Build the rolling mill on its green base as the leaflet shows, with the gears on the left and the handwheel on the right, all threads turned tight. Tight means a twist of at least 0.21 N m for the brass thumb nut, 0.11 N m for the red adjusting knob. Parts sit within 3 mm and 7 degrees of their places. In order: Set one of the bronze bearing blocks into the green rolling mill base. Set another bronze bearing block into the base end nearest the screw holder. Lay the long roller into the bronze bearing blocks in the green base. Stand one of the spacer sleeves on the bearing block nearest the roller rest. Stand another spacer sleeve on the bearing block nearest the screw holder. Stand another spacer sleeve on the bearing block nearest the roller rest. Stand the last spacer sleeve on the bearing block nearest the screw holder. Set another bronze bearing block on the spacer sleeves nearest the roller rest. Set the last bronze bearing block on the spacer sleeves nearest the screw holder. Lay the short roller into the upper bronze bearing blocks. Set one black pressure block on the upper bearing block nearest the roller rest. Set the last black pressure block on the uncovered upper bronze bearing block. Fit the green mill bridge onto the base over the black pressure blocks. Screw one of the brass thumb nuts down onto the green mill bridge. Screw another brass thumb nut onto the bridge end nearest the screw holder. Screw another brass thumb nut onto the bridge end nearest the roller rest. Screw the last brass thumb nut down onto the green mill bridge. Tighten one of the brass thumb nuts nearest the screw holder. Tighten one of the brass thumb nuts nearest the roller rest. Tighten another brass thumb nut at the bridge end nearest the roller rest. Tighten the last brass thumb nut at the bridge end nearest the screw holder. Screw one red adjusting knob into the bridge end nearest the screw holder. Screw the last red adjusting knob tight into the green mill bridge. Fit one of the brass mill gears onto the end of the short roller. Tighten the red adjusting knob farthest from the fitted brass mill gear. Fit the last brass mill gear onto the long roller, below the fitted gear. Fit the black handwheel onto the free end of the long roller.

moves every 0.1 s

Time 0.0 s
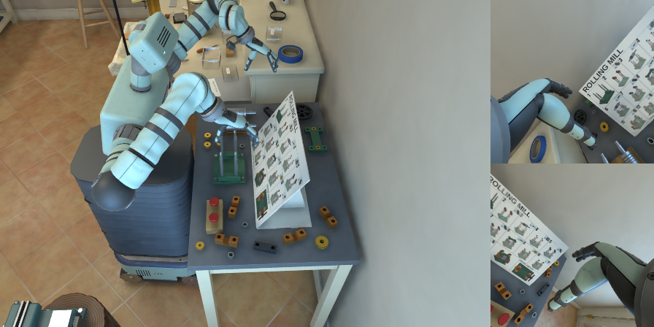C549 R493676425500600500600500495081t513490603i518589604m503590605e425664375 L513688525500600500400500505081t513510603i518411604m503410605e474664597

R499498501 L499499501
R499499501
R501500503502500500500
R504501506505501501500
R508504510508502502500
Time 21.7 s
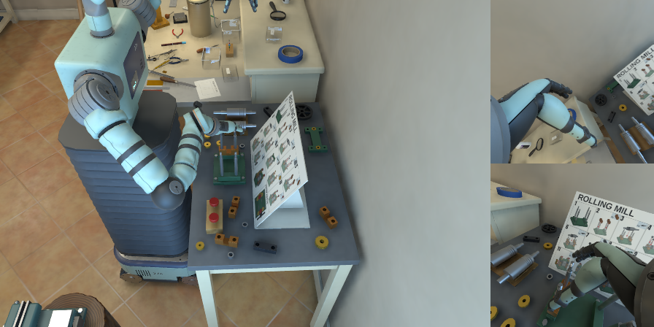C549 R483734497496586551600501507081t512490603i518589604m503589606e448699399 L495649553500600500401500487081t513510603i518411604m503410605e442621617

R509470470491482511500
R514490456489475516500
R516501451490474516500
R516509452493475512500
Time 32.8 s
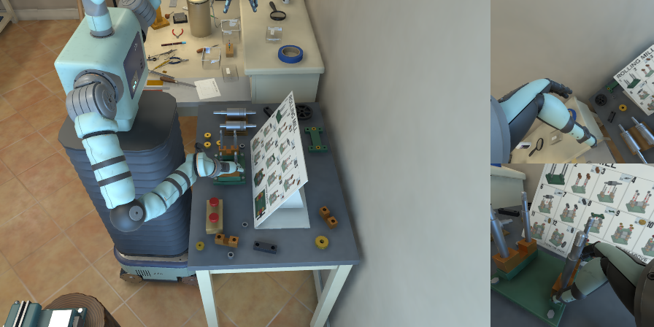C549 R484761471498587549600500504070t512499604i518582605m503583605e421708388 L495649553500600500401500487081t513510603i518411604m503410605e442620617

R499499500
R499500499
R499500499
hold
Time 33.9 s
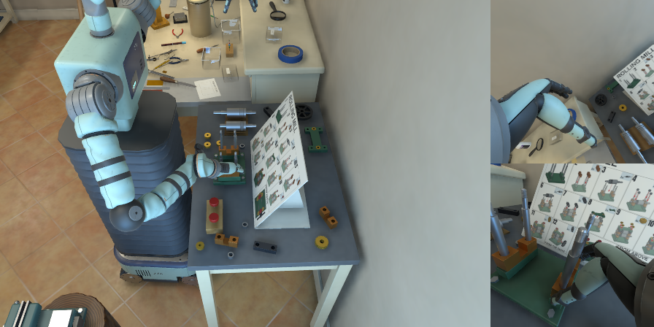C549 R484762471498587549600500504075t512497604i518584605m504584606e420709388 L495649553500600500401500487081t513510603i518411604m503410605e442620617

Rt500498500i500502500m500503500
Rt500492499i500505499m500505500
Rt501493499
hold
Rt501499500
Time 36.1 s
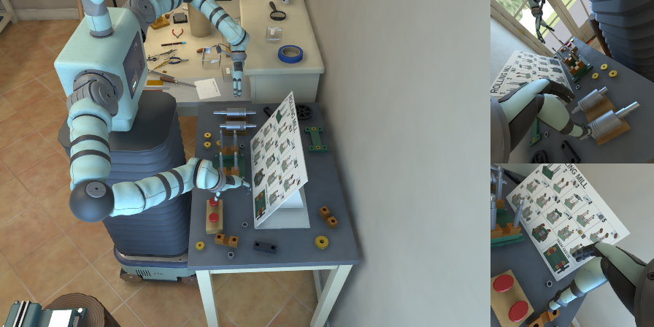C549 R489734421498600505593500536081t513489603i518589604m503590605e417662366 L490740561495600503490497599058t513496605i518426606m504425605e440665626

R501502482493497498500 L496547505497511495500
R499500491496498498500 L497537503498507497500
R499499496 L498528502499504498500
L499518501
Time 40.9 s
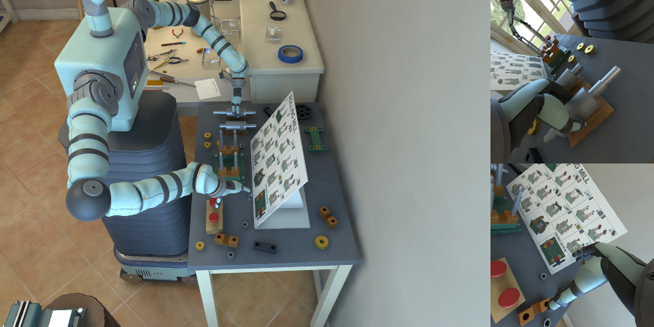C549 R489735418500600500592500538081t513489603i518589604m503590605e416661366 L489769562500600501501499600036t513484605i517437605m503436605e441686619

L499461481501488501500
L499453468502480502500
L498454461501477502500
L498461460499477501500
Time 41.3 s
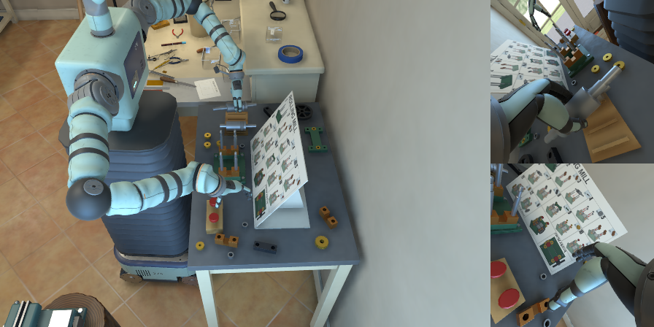C549 R489735418500600500592500538081t513489603i518589604m503590605e415661366 L490752550498600503475496597036t513485605i517437605m503436605e445674621

L497465460497478500500
L497465459496480500500
L496465457495479499500
L495464453495477497500
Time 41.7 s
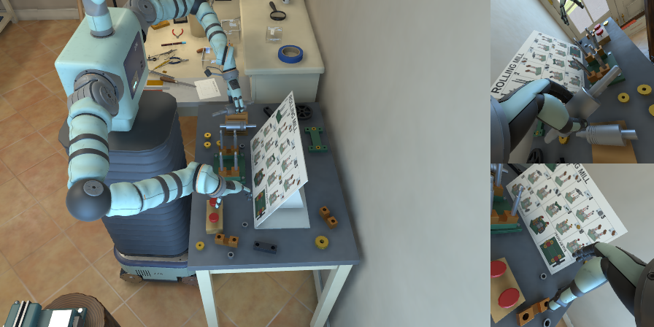C549 R489735417500600500592500538081t513489603i518589604m503590605e415661366 L489738532498600498446501584036t512485605i517437605m503436605e449675618

L494465449496474496500e519535469
L494467446497471496500e527540453
L494473445499469497500e534536436
L494480446500467499500e533531421
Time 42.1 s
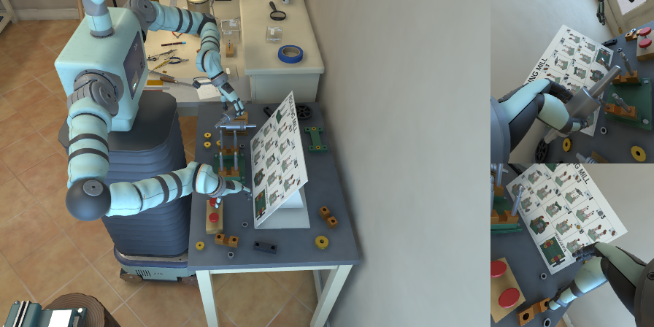C549 R489735417500600500592500538081t513489603i518589604m503590605e415661366 L487726508505600495416507554036t512485605i517437605m503436605e461691598

L494490448502465502500e524529410
L493501451503464504500e510527409
L493518461502471504500e495523430
L494534474501480504500e488519458
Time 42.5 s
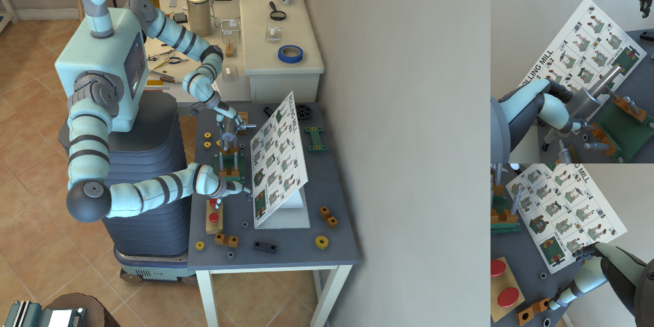C549 R490735417500600500592500538081t513489603i518589604m503590605e415661366 L485728487502600499400502506036t513485605i517437605m503436605e465703562

L495542489501489503500e491512483
L497541499e495506498
L499533503e498502503
L499524503e499501502
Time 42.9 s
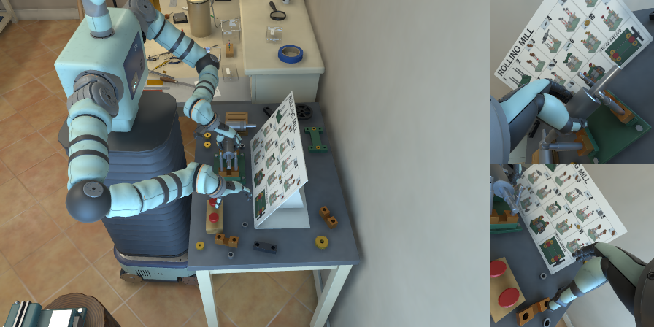C549 R489735417500600500592500538081t513489603i518589604m503590605e416661366 L484746484500600500400500496036t513485605i517437605m503436605e462707558

L498513502e499501501
L498504501
L498500501
L499498501
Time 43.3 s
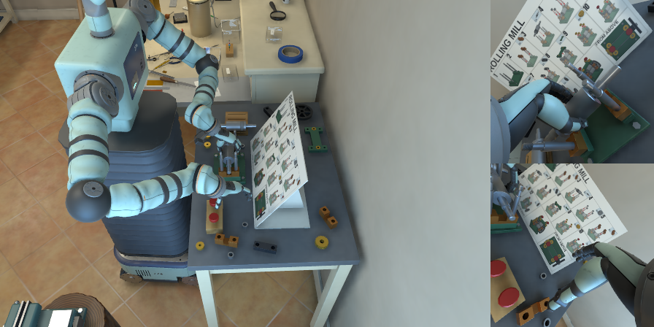C549 R489735417500600500592500538081t513489603i518589604m503590605e415661366 L484751484499600500400499497036t513485605i517437605m503436605e462708558

L499497502
L499497502
L499497501
hold
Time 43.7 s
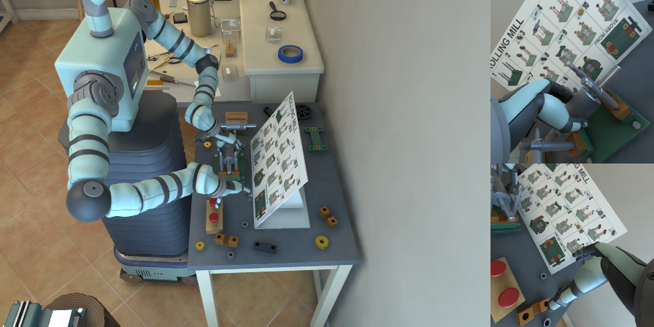C549 R489735417500600500592500538081t513489603i518589604m503590605e416661366 L484752484499600500400499497036t513485605i517437605m503436605e462708559

hold
L499496501501500500500
L499497501502501500500
L499500501
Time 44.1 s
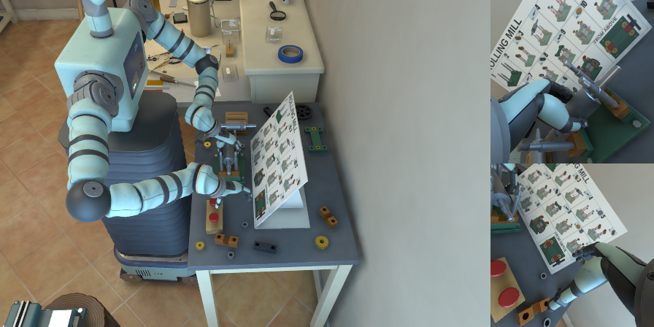C549 R489735417500600500592500538081t513489603i518589604m503590605e415661366 L484753484499600502400499497036t513485605i517437605m503436605e462708558

L499502501
L499502501
L499502501
L499502501
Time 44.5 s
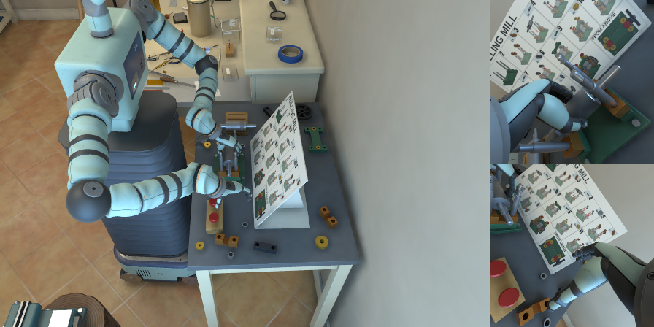C549 R489735417500600500592500538081t513489603i518589604m503590605e415661366 L484756484499600502400499497036t513485605i517437605m503436605e461708558

L498501500
L498499501
L499497501
hold
hold
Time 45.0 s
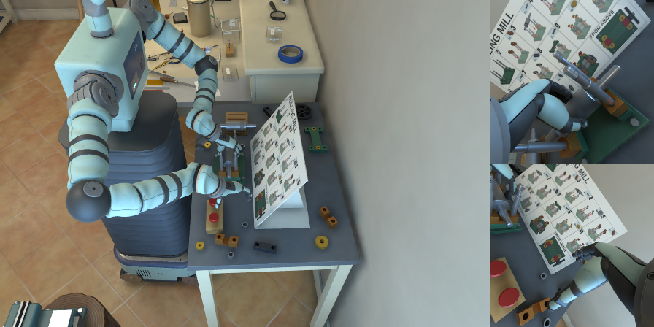C549 R489735417500600500592500538081t513489603i518589604m503590605e415661366 L484757484499600502400499497036t513485605i517437605m503436605e461708558

hold
L499495501
hold
L499495502
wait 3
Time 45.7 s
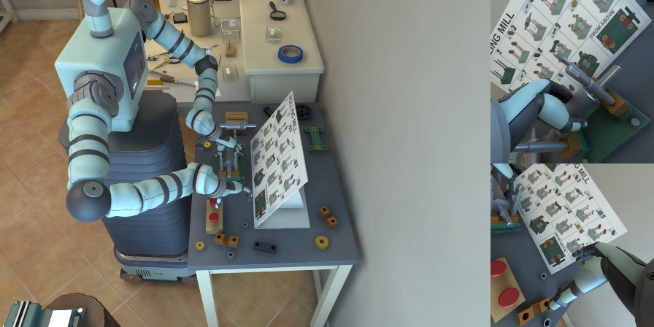C549 R489735417500600500592500538081t513489603i518589604m503590605e415661366 L484757484499600502400499497036t513485605i517437605m503436605e461708558

L498504501
L498512502e500500498
L499509502501501499500e501499499
L499502502e501499499
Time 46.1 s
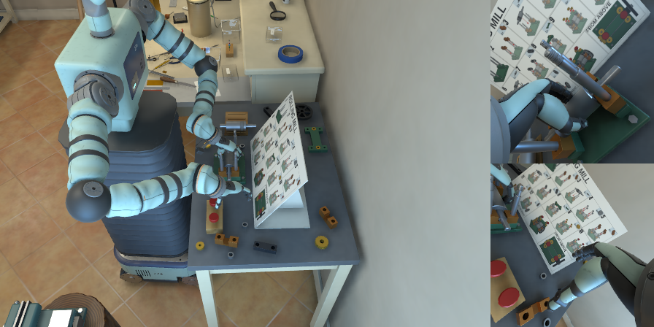C549 R489735417500600500592500538081t513489603i518589604m503590605e415661366 L484762484500600503400500498036t513485605i517437605m503436605e461709558

L499498501500500500500
hold
hold
L499496501
hold
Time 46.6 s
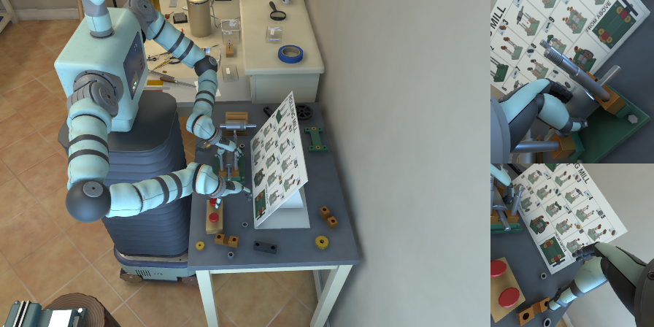C549 R489735417500600500592500538081t513489603i518589604m503590605e416661366 L484762485499600503400499498036t513485605i517437605m503436605e461708558

Lt501470490
L499496501
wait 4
Lt501472491i500519495
L499500501t500486497i500509498m500504499
Lt500501500i499500500m500500501
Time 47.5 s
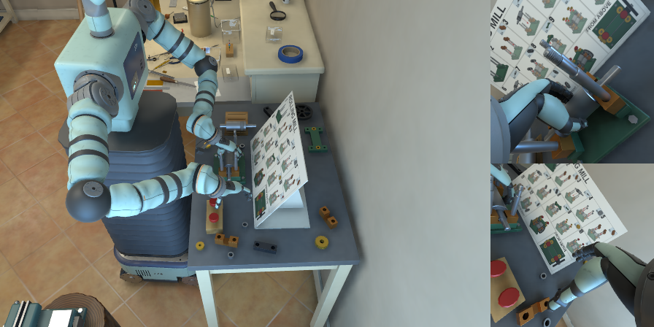C549 R489735417500600500592500538081t513489603i518589604m503590605e416661366 L484762484500600503400500498036t513485605i517437605m503436605e461708558

L498500502i500499500m500499500
Lt500501500i500498500m500498500
Lt500501500i500498500m500498499
Lt500503500i500497500m500497500
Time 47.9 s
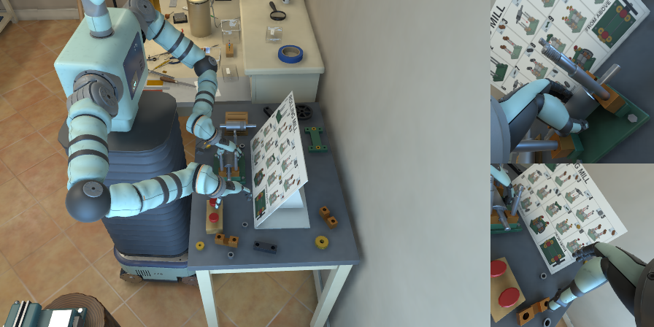C549 R489735417500600500592500538081t513489603i518589604m503590605e416661366 L484763485499600503400500498041t513487605i517434605m503434605e461709558

Lt500509500i500492500m500492500
Lt500508500i500494500m500493500
Lt500505500m500497500
Lt500501500i501499500
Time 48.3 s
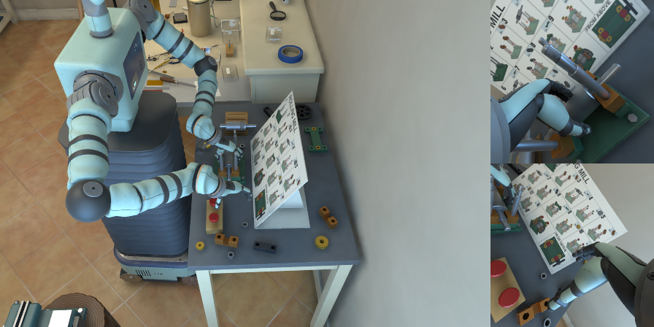C549 R489735417500600500592500538081t513489603i518589604m503590605e416661366 L484763485499600503400499498055t513495605i517427605m503427605e461709558

Ri499500500m500494500
Ri497500500m500475496
Ri496500500m501455479
Ri496499500m501457465
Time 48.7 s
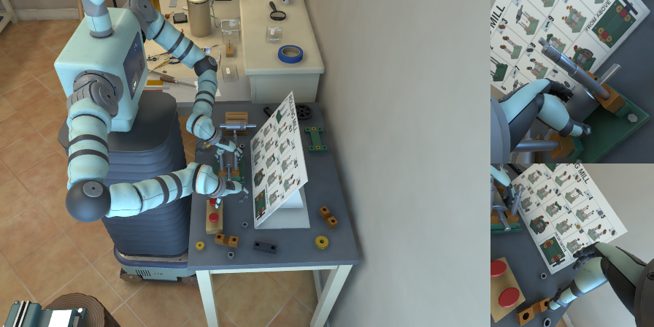C549 R489735417500600500592500538074t513489603i516590604m505562600e416661366 L484763485499600503400499498055t513495605i518427606m503428605e461709558

Ri497499500m501474464
Rm500491478
Rm501498491
Rm500500496
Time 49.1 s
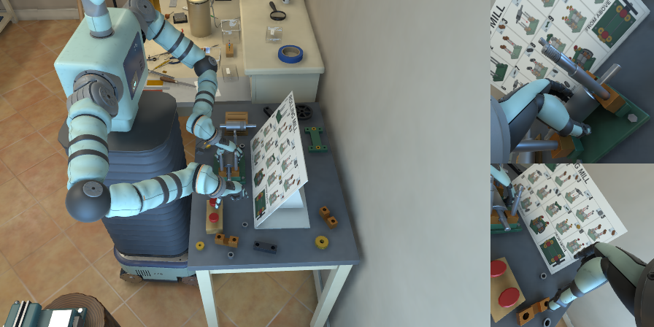C549 R489735417500600500592500538061t513489603i513589604m505537564e416661366 L484763485499600503400499498055t513495605i518427606m503428605e461709558

R500501501501502500500t500503501i500493502 L500496501
R503513501506513501500t500508501i500487501 L500481501
R507527501512525501500t500511501i500485501 L499465501
R510537503517533499500t500512501i500489500 L499453500e506494500
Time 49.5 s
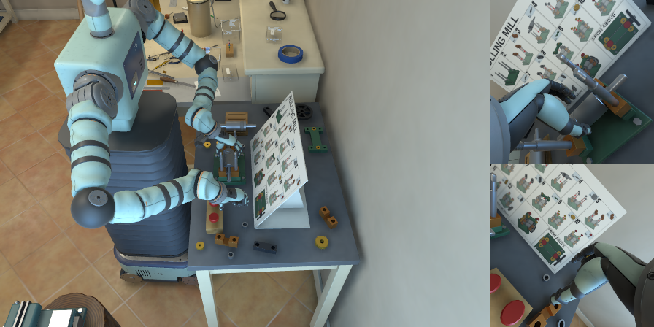C549 R491742418500600510598499520048t513497605i513576605m505537562e415668367 L484755485499600503400499498055t513495605i518427606m503428605e461708558

R511542505520538497500t499512500i500489500 L500445502e507493498
R510539505519537497500t500512500i500495500 L502445510500499500500e504495502
R509534504517534497500t500511500i500495500 L505451521500498499500e503496510
R507529503513529497500t500500499 L509467538499497499500
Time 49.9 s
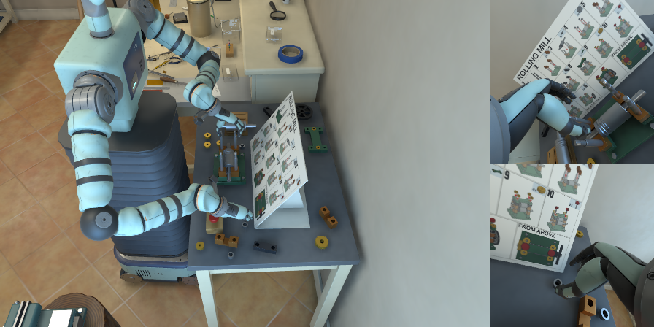C549 R497761420517592536592499460028t513512605i513567605m505537562e409695375 L486730491500600501400500496055t513495605i518427606m503428605e463706561

R505525503509522497500t500507499i501488498m500500498 L512483553499497499500
R503517503505513498500t500502500i500497500m500499500 L512493560500497499500
R501509502502506499500t500501500i500499500m500500501 L510498561501497500500
R500503500501502499500t499501501i499504501 L507502560501497501500
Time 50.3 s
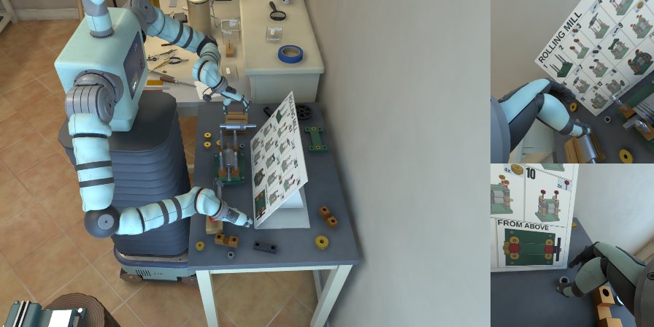C549 R499767421525589539584501445023t513514604i513562605m505536562e405707383 L490728514501600501400501493055t513495605i518427606m503428605e460703584

R499501500t500501500 L505505559501498501500
L504506560501498501500e474480556
L503507560e470475553
L504507559500499500500
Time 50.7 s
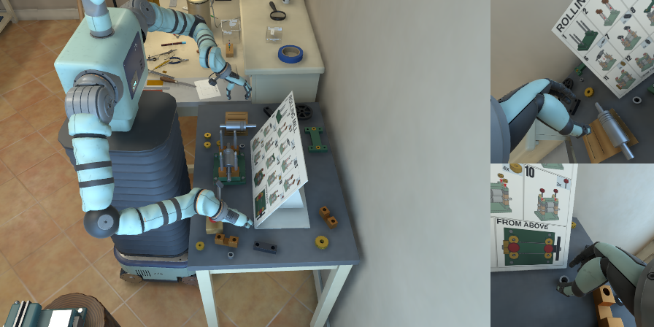C549 R499768421526588539584500445023t513515604i513564606m505537563e405708383 L493732543499600501401499490055t513495605i518427606m503428605e448695609

L505506557500498500500
L504505551
R499498500 L504504544500499499500
L504502536
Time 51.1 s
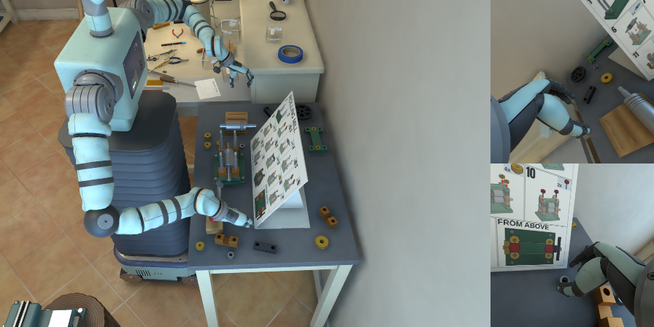C549 R499768421526588539584500445023t513515604i513564606m505537563e405708383 L495734563499600501401500488055t513495605i518427606m503428605e434683624

L503501528499499499500
L502500519
L501500512
L500499506
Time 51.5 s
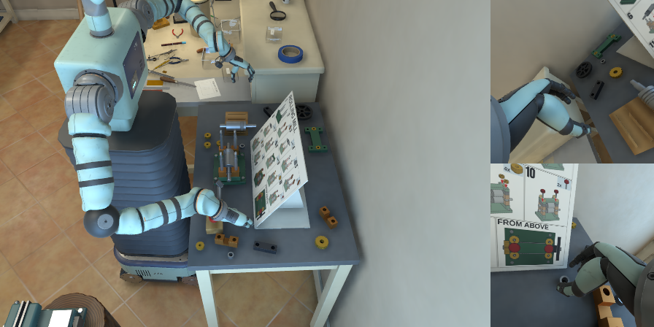C549 R499768421526588539584500445023t513515604i513564606m505537563e405708383 L496735573500600500401500487055t513495605i518427606m503428605e428677628

hold
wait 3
L499499499
L499500498
hold
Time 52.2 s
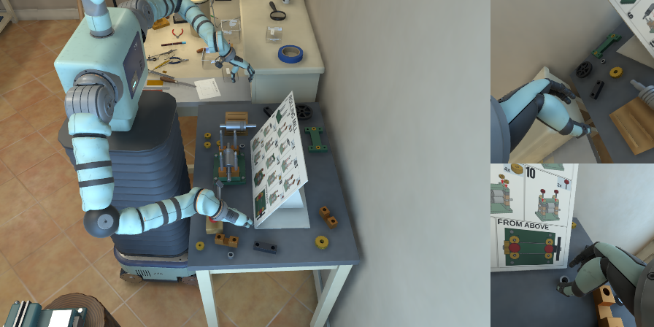C549 R499768421526588539584500445023t513515604i513564606m505537563e405708383 L496735573500600500401500487055t513495605i518427606m503428605e428677628

hold
hold
R499509500500501500500
R499518500
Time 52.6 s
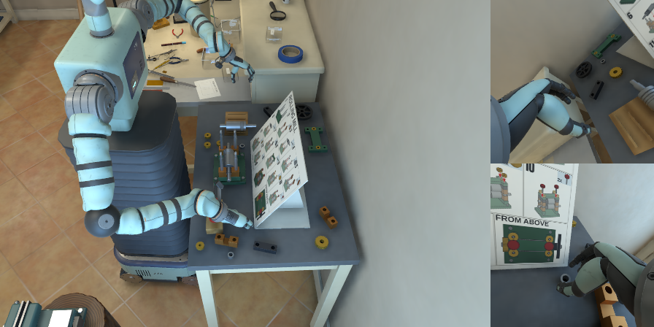C549 R499771421526588539583500444023t513515604i513564606m505537563e405709384 L496735572500600500401500487055t513495605i518427606m503428605e428677628

R499515499
R499509499
hold
hold
hold
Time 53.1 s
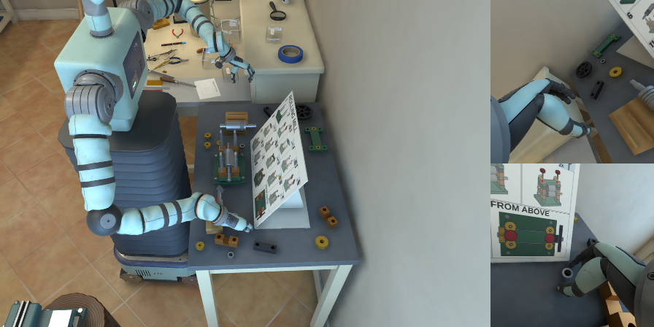C549 R499775421526588539583500444023t513515604i513564606m505537563e405711386 L496735572500600500401500487055t513495605i518427606m503428605e428677628

R500499500t500503500i500496500
Rt500505500i500494500
Ri500494500
Rt500504500i500493500
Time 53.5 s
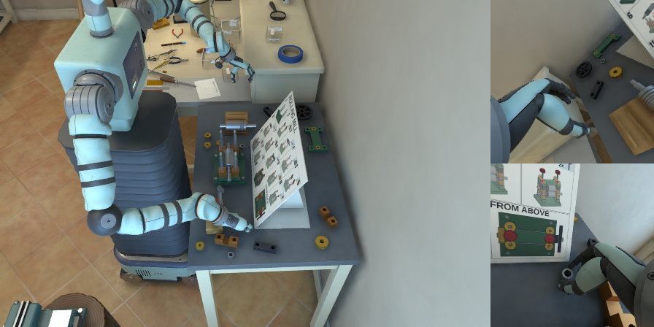C549 R499775421526588539583500444018t513518604i513560606m505537563e405711386 L496735572500600500401500487055t513495605i518427606m503428605e428677628

Rt500504500i500493499
Rt500504500i500493499
Rt500504500i500493500
Rt499504500
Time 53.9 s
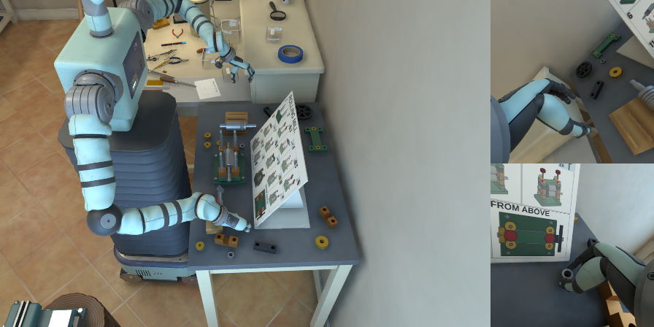C549 R499775421526588539583500444010t513522605i513552606m505537563e405711386 L496735572500600500401500487055t513495605i518427606m503428605e428677628

Rt499504500i500495500
Rt500504499i501495498m500500499
Rt501509497i502491496m500500497
Rt501514496i502487495
